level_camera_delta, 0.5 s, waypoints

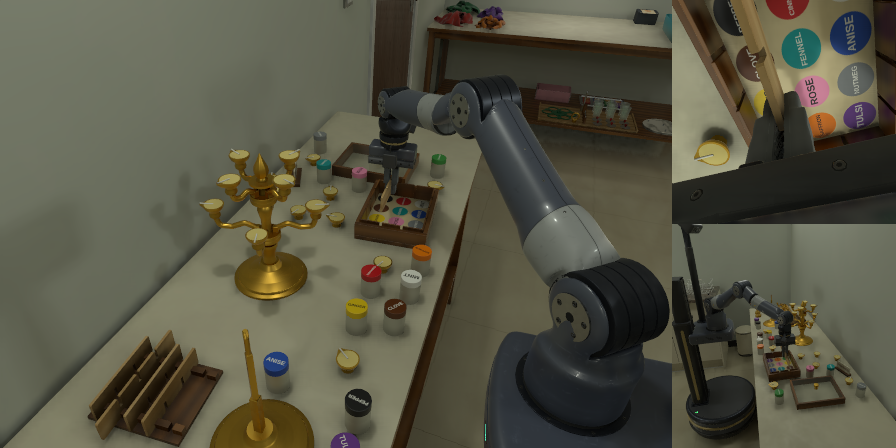R 138 639 1087, 0 100 -2, 96 -1 -30, 5. Base. Camera 729, 0 57 82, 100 0 0

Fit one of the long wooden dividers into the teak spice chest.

R497519498508500498495 B500500500
